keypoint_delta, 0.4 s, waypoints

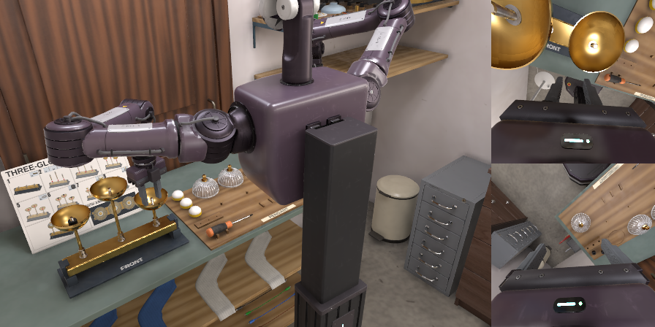R 236 570 1441, 6 100 -4, -100 6 -4, 110. L -320 695 1038, 0 100 -1, 65 1 76, 40. Base. Camera 933, -2 49 87, 100 4 0

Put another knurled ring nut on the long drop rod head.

R501499497500499501500500501 L501499498499501500499501500 B497431388
